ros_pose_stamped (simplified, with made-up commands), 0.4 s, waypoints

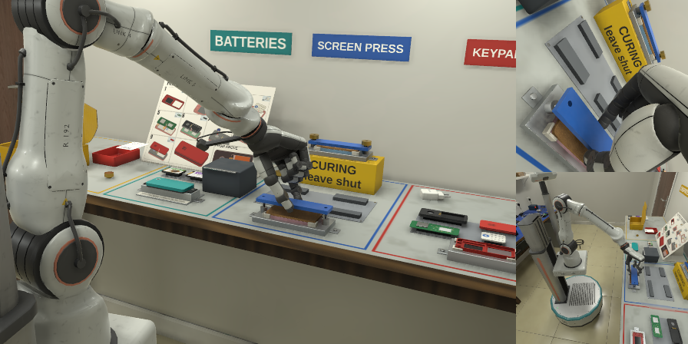R 561 -285 59, -8 -45 -89, 98 -20 1, 21, tips 21 37 177, 21 95 178, 9 63 89, -14 60 80, -31 59 72. Base. Camera -551 -468 463, 93 22 -29, 24 -97 2
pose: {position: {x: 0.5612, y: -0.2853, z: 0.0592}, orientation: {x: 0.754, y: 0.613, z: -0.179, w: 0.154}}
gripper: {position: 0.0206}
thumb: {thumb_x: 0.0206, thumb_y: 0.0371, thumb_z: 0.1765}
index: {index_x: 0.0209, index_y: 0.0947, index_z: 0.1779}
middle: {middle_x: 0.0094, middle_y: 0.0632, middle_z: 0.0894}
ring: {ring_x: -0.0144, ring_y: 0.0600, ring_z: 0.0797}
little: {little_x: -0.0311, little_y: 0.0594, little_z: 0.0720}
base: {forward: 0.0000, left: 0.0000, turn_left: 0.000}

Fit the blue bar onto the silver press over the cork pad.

pose: {position: {x: 0.5613, y: -0.2866, z: 0.0566}, orientation: {x: 0.753, y: 0.614, z: -0.179, w: 0.154}}
gripper: {position: 0.0056}
thumb: {thumb_x: 0.0222, thumb_y: 0.0524, thumb_z: 0.1736}
index: {index_x: 0.0232, index_y: 0.0793, index_z: 0.1741}
middle: {middle_x: 0.0094, middle_y: 0.0633, middle_z: 0.0894}
ring: {ring_x: -0.0148, ring_y: 0.0604, ring_z: 0.0795}
little: {little_x: -0.0304, little_y: 0.0594, little_z: 0.0719}
base: {forward: 0.0002, left: 0.0002, turn_left: 0.000}
